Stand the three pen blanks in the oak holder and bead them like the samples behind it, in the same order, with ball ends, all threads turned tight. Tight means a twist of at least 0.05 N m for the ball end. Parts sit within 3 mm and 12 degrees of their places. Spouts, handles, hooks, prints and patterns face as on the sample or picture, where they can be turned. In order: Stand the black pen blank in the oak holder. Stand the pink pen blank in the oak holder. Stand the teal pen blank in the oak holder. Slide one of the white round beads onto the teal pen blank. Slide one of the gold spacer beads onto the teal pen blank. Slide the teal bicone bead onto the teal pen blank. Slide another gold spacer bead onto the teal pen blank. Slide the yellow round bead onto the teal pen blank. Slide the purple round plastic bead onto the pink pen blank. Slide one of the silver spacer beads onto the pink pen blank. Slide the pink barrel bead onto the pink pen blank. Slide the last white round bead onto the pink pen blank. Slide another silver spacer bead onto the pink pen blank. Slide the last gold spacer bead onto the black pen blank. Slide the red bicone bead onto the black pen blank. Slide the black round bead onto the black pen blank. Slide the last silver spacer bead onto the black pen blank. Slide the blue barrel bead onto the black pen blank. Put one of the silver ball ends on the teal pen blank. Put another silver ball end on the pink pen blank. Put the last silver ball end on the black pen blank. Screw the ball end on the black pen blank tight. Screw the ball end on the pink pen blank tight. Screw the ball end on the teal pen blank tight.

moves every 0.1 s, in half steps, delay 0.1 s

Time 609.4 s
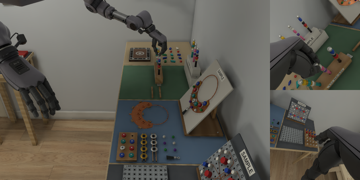C534 R432600387500600500586500449096t515488623i526605624m505606625r484606622l460602603e328554405 L537654581500600500407500537005t515464624i521444626m505444625r488459558l473461553e442590625

L498498499500536500500r500499499l500499499
L498498499499536502500r500499499l500499499
L500500500499536502500r500499499
L499500502499536502500
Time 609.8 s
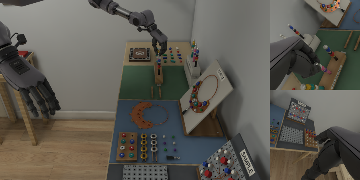C534 R432600387500600500586500449096t515488623i526605624m505606625r484606622l460602603e328554405 L537654582500600500421500561005t516464624i521443626m505445625r488458556l472460551e446585629

L497500500499536502500i499511496
L497500500500536500500t499487495m500504498
L499500502500538500500i499510496
L499500502500538500500t499486495
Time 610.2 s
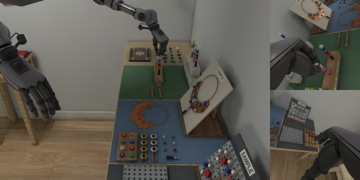C534 R432600387500600500586500449096t515488623i526605624m505606625r484606622l460602603e328554405 L537654582500600500437500578005t516464624i521443626m505445624r488457556l472460551e452581631

L499500502499536502500
L497500500500536503500i499511496m500505498
L498500499502536501500t499485494i499512495
L500500500500538500500t499486495m500504498
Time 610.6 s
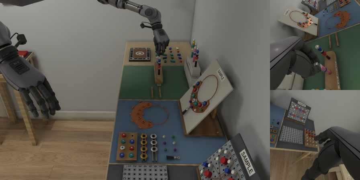C534 R432600387500600500586500449096t515488623i526605624m505606625r484606622l460602603e328554405 L537654582500600500464500593005t515464624i521442626m505445624r488457556l472460551e457580629

L499500502500538500500t500485494i499513495
L499498502500536500500t500483494i499514495m500504498
L500498500500536500500t500484494m500503498
L500498500500536500500t501488496i499512496m500501500
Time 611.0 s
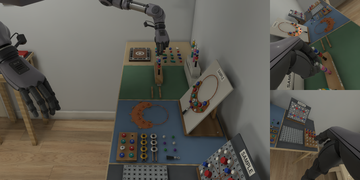C534 R432600387500600500586500449096t515488623i526605624m505606625r484606622l460602603e328554405 L537654582500600500488500599004t514463624i521442626m505447624r488457556l472460551e462582625

L500498500502536501500t501486495i499514495
L500500500502530501500t502488496i499513495m500499500
L500500500502522501500t502487496i499514495
hold
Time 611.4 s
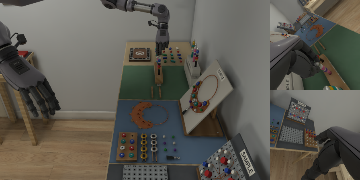C534 R432600387500600500586500449096t515488623i526605624m505606625r484606622l460602603e328554405 L537654582500600500517500599003t513463624i521442626m505448624r488457556l472460551e468584618

Lt502485495i499515494m500501500
L499500502500500500500t503483494i499516494
Lt503482493i499517493
hold
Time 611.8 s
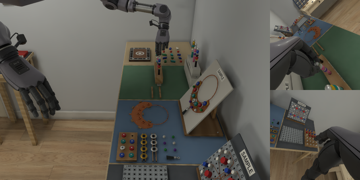C534 R432600387500600500586500449096t515488623i526605624m505606625r484606622l460602603e328554405 L537654582500600500521500598003t513463624i521442626m505448623r488457556l472460551e469585616

hold
L502498501t502486495i499514495
L503498500500498500500t501495499i500505499
L503500500t500501500i500499500m500499500
L500500500500498500500
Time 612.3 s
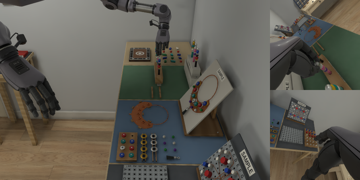C534 R432600387500600500586500449096t515488623i526605624m505606625r484606622l460602603e328554405 L537654582500600500520500598004t514463624i522441627m505448624r488457556l472460551e469585616

L500500500500496500500t500501500m500499500
L500500500500494500500i500500499m500498500
L500500500500476500500t500502499i500498499m500496500
L500500500500452500500t500507500i501493499m500490501r500501502l500501502
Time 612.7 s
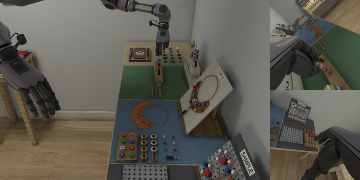C534 R432600387500600500586500449096t515488623i526605624m505606625r484606622l460602603e328554405 L537654582500600500515500599007t514465624i522439626m505446623r488457556l472460551e468584617

L499500502500430500500t501508500m500490501r500501505l501502505
L498500499500418500500t501505501i500497500r500501506l501503506
L498500499500416500500t501501500m500497501r500501505l500501505
L500500497500420497500i500502500r500501505l500500504
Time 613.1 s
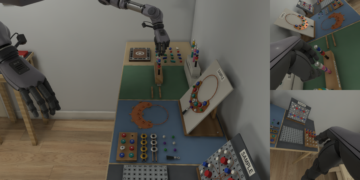C534 R432600387500600501586500449096t515488623i526605624m505606625r484606622l460602603e328554405 L537654583499600501463499593022t514472624i522433626m505436624r488459561l473463556e459581628

L500500497500430497500r500501504
L498500496498444499500
L500498497498468499500
Lr500500501
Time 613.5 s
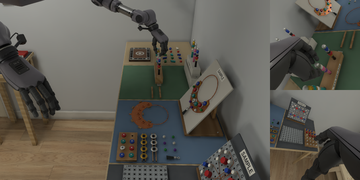C534 R432600387500600500586500449096t515488623i526605624m505606625r484606622l460602603e328554405 L537654582499600500425500566021t515471624i522435625m505436625r489460565l473462559e449583630

hold
L500500500501500498500
hold
hold
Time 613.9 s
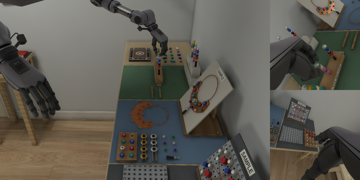C534 R432600387500600500586500449096t515488623i526605624m505606625r484606622l460602603e328554405 L537654582500600500424500565021t515471624i522435625m505436625r489460566l473462559e448584630

L497500500i500502500m500501500
L494500500t500496501i499505500m500505500
Li499505500
Lt500496500i499506500m500505500
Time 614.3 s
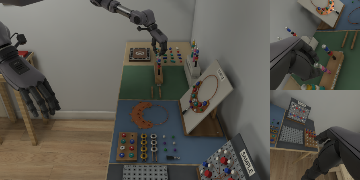C534 R432600387500600500586500449096t515488623i526605624m505606625r484606622l460602603e328554405 L536654582500600500424500565019t515471624i522437626m505437625r489460566l473462559e447583631

Lt500494500i499506500m500505500
Lt500494500i499506500m500505500
Lt500497500i500503500m500505500
L500500500500502500500t501495498i500504498m500502499
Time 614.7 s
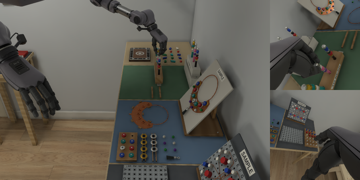C534 R432600387500600500586500449096t515488623i526605624m505606625r484606622l460602603e328554405 L536654582500600500424500565008t514466625i521443626m505443626r489460566l473462559e447583631

L500500500500510500500t502489496i500506497m500504497r500500498l500500499
L500502500500520500500t502482493i499509496m500506496r500500497l500500497
L503500500500526500500t502482493m500507496
L503498500500530500500t502483494i499510497r500500497
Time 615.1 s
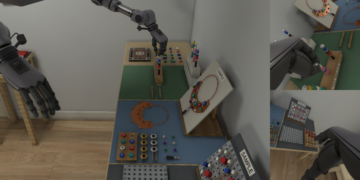C534 R432600387500600500586500449096t515488623i526605624m505606625r484606622l460602603e328554405 L536654582500600500431500572005t515464624i521444625m505444625r489460564l473462557e449582631

L504498501500534500500r500500497l500500498
L502500501499536502500l500500498
L502500501499534502500r500500497l500500498
L500500500502534501500t500485495i499511496m500507497l500499498
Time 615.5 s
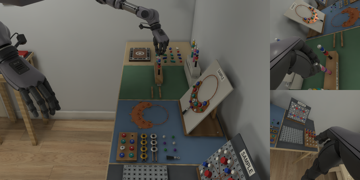C534 R432600387500600500586500449096t515488623i526605624m505606625r484606622l460602603e328554405 L537654582500600500448500586005t516463624i521443626m505444625r489460561l473462555e454580631

L497500500502534501500
L497500500500534500500r500499498l500499498
L499500502500534500500
L500500500499534502500
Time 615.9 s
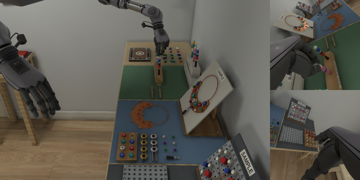C534 R432600387500600500586500449096t515488623i526605624m505606625r484606622l460602603e328554405 L537654582501600500475500597004t516463624i521444626m505444625r488459558l473461552e459580628

L499500502499534502500i499510496r500499498l500499499
L497500500502534501500
L497500500502534501500
L499500502502532501500t498485494r500499500
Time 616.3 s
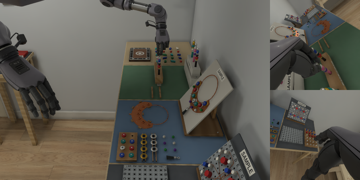C534 R432600387500600500586500449096t515488623i526605624m505606625r484606622l460602603e328554405 L537654582500600500497500600004t517464624i521443626m505445625r488458556l472460551e464583623

L499500502502530501500
L497500500502524501500
L496500502502514501500
Lt498484494i499512495m500504498
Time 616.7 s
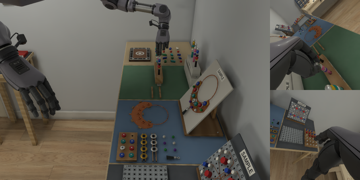C534 R432600387500600500586500449096t515488623i526605624m505606625r484606622l460602603e328554405 L537654582500600500520500598004t515464624i521443626m505446624r488457556l472460551e468585617

hold
hold
L499500502500486500500t499492498i499507498m500500499r500499498l500499498
L499500502500472500500t500497500i500505499m500497501r500500499l500499499
L499498502502468501500r500501502l500501501
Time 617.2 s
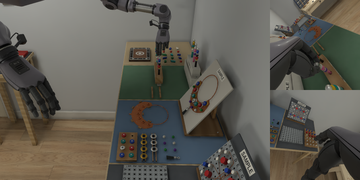C534 R433600387500600500586500449096t515488623i526605624m505606625r484606622l460602603e328554405 L537654582500600500518500598005t513464624i521442626m505446624r488457556l472460551e468584617

L500500500500470500500t501497499r500502504l500501503
L500500500500480500500m500501500l500501503
L502500501500492500500
Li500505498m500502499r500500502l500501502
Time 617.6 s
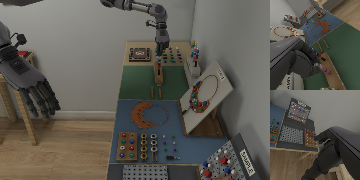C534 R432600387500600500586500449096t515488623i526605624m505606625r484606622l460602603e328554405 L537654582499600500498500600007t513465624i521443626m505443625r488458558l472460553e464583622

hold
hold
Lt502496499i500503499
Lt501498500i500501500m500500501
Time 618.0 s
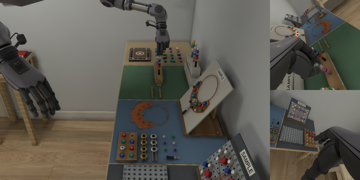C534 R432600387500600500586500449096t515488623i526605624m505606625r484606622l460602603e328554405 L537654582500600500497500600007t513466624i521443626m505444625r488458560l473461554e464583623

Lt499500500i500499500m500499500
Lt499501500
Lm500499500
Lt500501500i500499500m500498500
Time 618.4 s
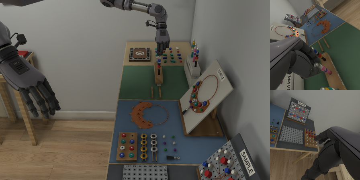C534 R432600387500600500586500449096t515488623i526605624m505606625r484606622l460602603e328554405 L537654582500600500497500600009t513467625i521442626m505443625r488458560l473461554e464583623

Lt500502500i500498500m500497500
Lt501505500i501494500m500494500r500501501l500500501
Lt502504500r500501503l500501503
Lt502501499m500496500r500501504l500501504
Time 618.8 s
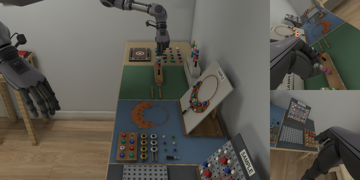C534 R432600387500600500586500449096t515488623i526605624m505606625r484606622l460602603e328554405 L537654582500600500497500600014t513469625i522440626m505440625r488459560l473461555e464583623

Lt501499500r500501504
Lt501499500l500500502
Lr500500502
hold
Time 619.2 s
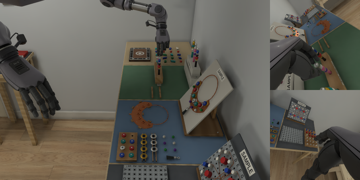C534 R432600387500600500586500449096t515488623i526605624m505606625r484606622l460602603e328554405 L537654582500600500497500600019t515470625i522436626m505436625r489460566l473462559e464583623

hold
L499500502t500497500i500505499m500502500
L497500503t500494500i499507499m500504500
Lm500504500
Lt500495500i500505500m500505500
Lt500495500i500504500m500505500
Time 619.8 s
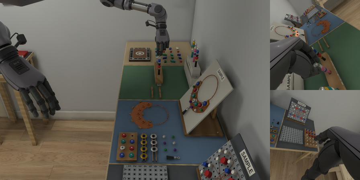C534 R432600387500600500586500449096t515488623i526605624m505606625r484606622l460602603e328554405 L537654583500600500497500600010t515466625i521442625m505439625r489460566l473462559e464582623

Lt500500499i500505500m500502500
Lt500496498i500501499m500501499
Lt501492498i500501499m500502499r500500497l500500498
Lt501492498
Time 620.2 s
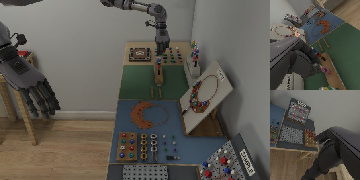C534 R432600387500600500586500449096t515488623i526605624m505606625r484606622l460602603e328554405 L537654583500600500497500600008t515466624i521445626m505442625r489460566l473462559e464582623

Li500502499r500500497l500500497
Lm500503498r500500497
L501500498t500495499l500500498
Lr500500497l500499498
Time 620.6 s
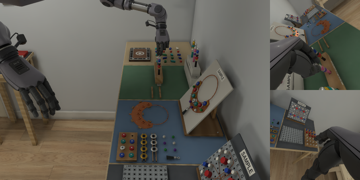C534 R432600387500600500586500449096t515488623i526605624m505606625r484606622l460602603e328554405 L537654583500600500497500600006t515463624i521443625m505441626r489460563l473462556e464582623

L501500498
L501500498
Lr500499499l500500499
hold
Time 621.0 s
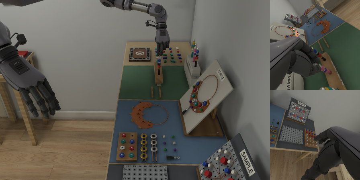C534 R432600387500600500586500449096t515488623i526605624m505606625r484606622l460602603e328554405 L537654582500600500497500600006t515464625i521443625m505441625r489460560l473461554e464583623

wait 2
Lm500503499
L497500500t500496498
Lr500500501
Li500502500l500500501
hold
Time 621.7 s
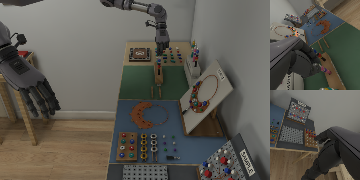C534 R432600387500600500586500449096t515488623i526605624m505606625r484606622l460602603e328554405 L537654582500600500497500600007t515464624i521444625m505441625r488459559l473461554e464583623

Lt501496499
hold
hold
Lt500496499i500501499m500502499
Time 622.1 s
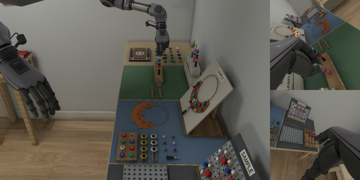C534 R432600387500600500586500449096t515488623i526605624m505606625r484606622l460602603e328554405 L537654582500600500497500600007t515464624i521444625m505441625r488459560l473461554e464583623

Lt500499500i500501500m500501500
Lt499500500i500499500m500499500
Lt500501500
Li500499500m500499500
Lt500501500i500498500m500499500
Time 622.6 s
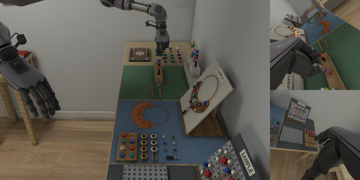C534 R432600387500600500586500449096t515488623i526605624m505606625r484606622l460602603e328554405 L537654582500600500497500600009t515465624i521443625m505440625r488459560l473461554e464583623

Lt500503500i500497500m500497500
Lt500504500i500496500m500496500
Li501495500r500501502l500500502
Lm500499500r500501504l500501503
Lr500501505l500501504
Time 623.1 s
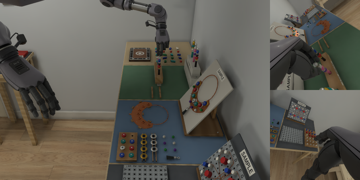C534 R432600387500600500586500449096t515488623i526605624m505606625r484606622l460602603e328554405 L537654582500600500497500600017t515469624i522438625m505436625r488459560l473461555e464583623

hold
Lr500500502l500500502
Lr500500501
Lr500500501
L500498500500496500500t500502500i500499500m500499500
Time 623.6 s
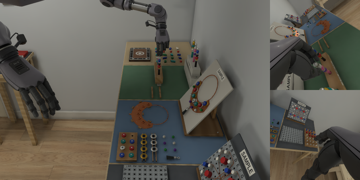C534 R432600387500600500586500449096t515488623i526605624m505606625r484606622l460602603e328554405 L537654582500600500497500600018t515470624i522436625m505436625r489460565l473462559e464583623

L500488500500472500500
L499476502503442500500
L497472503503428500500
L498472499498422499500
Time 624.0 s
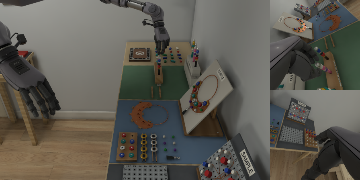C534 R432600387500600500586500449096t515488623i526605624m505606625r484606622l460602603e328554405 L537652583499600501476499597021t515471624i522435625m505435625r489460566l473462559e460579629

L499480502497424497500
L499490507498430499500
L501498514498430499500
L503500521498426499500
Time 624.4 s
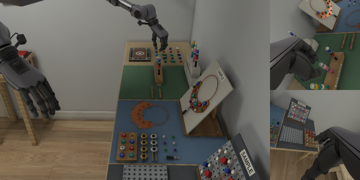C534 R432600387500600500586500449096t515488623i526605624m505606625r484606622l460602603e328554405 L536647584499600500428499569021t515472624i522435625m505435625r489460566l473462559e451575637

L501502527500418500500
L504502529501406498500
L504502529503398500500
L504502529503394500500
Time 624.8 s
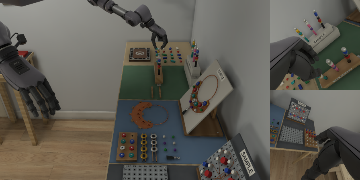C534 R432600387500600500586500449096t515488623i526605624m505606625r484606622l460602603e328554405 L537647590500600499400500505021t515472624i522435625m505435625r489460566l473462559e443583632

L504500529503392500500
L502500525502394501500
L503502521502392501500
L502502513502394501500
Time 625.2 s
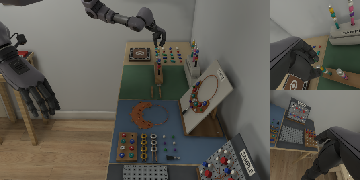C534 R432600387500600500586500449096t515488623i526605624m505606625r484606622l460602603e328554405 L538647596500600499427499432021t515472624i522435625m505435625r489460566l473462559e443597615

L500504506502394501500
L502510501503394503500
L501518498502402504500
L500524497500414503500
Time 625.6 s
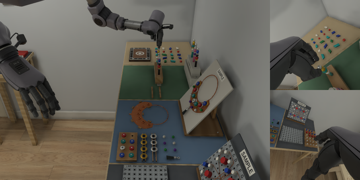C534 R432600387500600500586500449096t515488623i526605624m505606625r484606622l460602603e328554405 L539649597501600500496500400021t515472624i522435625m505435625r489460566l473462559e455602595

L498522499500442503500
L498518499500474503500
hold
L500504500
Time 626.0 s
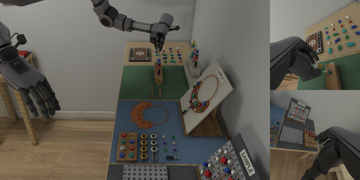C534 R432600387500600500586500449096t515488623i526605624m505606625r484606622l460602603e328554405 L538653597500600500531500405021t515472624i522435625m505435625r489460566l473462559e466600587

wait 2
Lt500499500
Lt500496500i500504500m500504500
Lt500495500i500505500m500505500
Lt500495500i500505500m500505500
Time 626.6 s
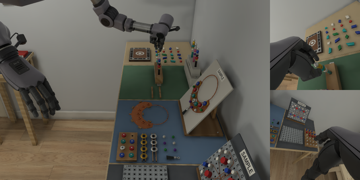C534 R432600387500600500586500449096t515488623i526605624m505606625r484606622l460602603e328554405 L539653597500600500531500405019t515471624i522436625m505436625r489460566l473462559e466600586

Lt500496500i499505500m500505500
Lt500496500i499505500m500505500
Lt500496500i499506500m500505500
Lt501497499i500502499m500501499
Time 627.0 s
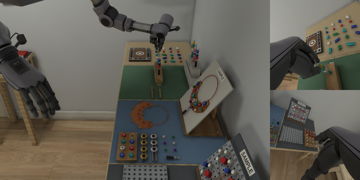C534 R432600387500600500586500449096t515488623i526605624m505606625r484606622l460602603e328554405 L539653597500600500531500405009t515466625i521442626m505442626r489460566l473462559e466600586

Lt501491497i500503498m500503498r500500498l500500499
Lt502486495i500505497m500505497r500500497l500500497
Lt501486495i499507497m500506497
L500500500500520500500i499508498m500507497r500500497
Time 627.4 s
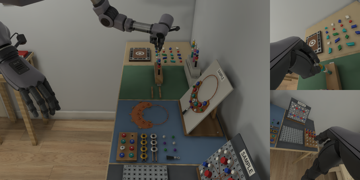C534 R432600387500600500586500449096t515488623i526605624m505606625r484606622l460602603e328554405 L539653597500600500531500405006t515464624i521443625m505443625r489460564l473462558e466600586

L498500499500552500500r500500497l500500498
L496502499500578500500i499508497l500500498
L497502500500594500500r500500497l500500498
L499500502500604497500l500499498
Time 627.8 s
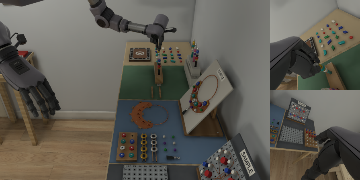C534 R432600387500600500586500449096t515488623i526605624m505606625r484606622l460602603e328554405 L538653597499600500497500400005t515463624i521443626m505443625r489460561l473462555e458603591

L497500500498610499500
L497500500498608499500r500499498l500499498
L500500500498608499500
L499500502498608499500
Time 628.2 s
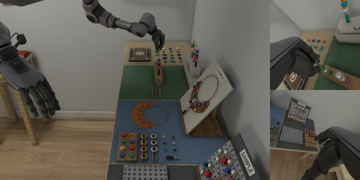C534 R432600387500600500586500449096t515488623i526605624m505606625r484606622l460602603e328554405 L538653597499600500426500432005t515464624i521443625m505444625r489460558l473461553e443600610

L499498502497606500500r500499499l500499499
L499498502497604500500
L499498502497600500500
L499500502497592500500r500499499l500499499
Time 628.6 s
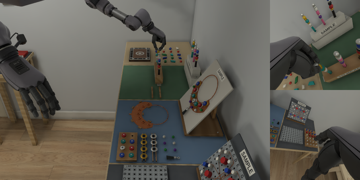C534 R432600387500600501586500449096t515488623i526605624m505606625r484606622l460602603e328554405 L538653597499600501400499496005t515464624i521443625m505444625r488458557l472461552e441584632

L500498503497578500500
L502500504497570500500
L502500504499566502500
L503500503499566502500
